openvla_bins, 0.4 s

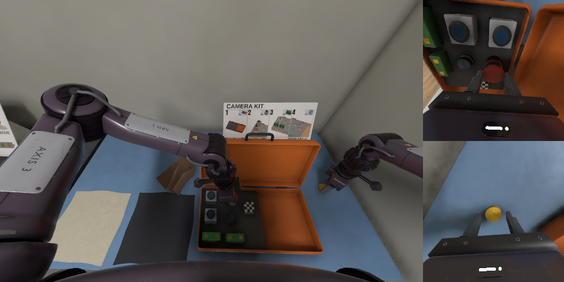R 504 198 670, 0 66 76, -71 53 -46, 56. L 77 210 588, 26 64 72, 2 -75 66, 47. Base. Head 0 49. Camera 666, 0 -66 -75

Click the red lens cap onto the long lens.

128 136 136 128 128 128 129 128 132 133 128 128 128 86 128 128 128 128 128
